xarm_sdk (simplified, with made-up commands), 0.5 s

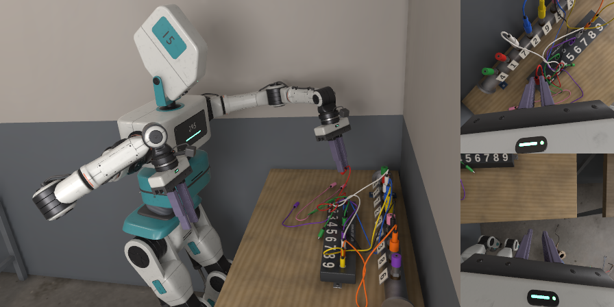R 336 -361 1049, 24 0 -97, 0 -100 0, 27. L 631 180 992, 27 -13 -95, -46 -89 -1, 13. Base. Camera 943 -1180 1659, -45 81 -39, 89 44 -11
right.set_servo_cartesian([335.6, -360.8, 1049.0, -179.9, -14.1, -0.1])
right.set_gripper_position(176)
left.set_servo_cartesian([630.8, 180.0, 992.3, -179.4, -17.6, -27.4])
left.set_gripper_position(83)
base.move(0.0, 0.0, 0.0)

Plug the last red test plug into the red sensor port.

right.set_servo_cartesian([335.5, -360.7, 1048.6, -179.9, -14.2, 0.0])
left.set_servo_cartesian([704.7, 200.1, 1005.3, -179.4, -37.3, 1.6])
left.set_gripper_position(0)
base.move(-0.2, 0.0, 0.0)
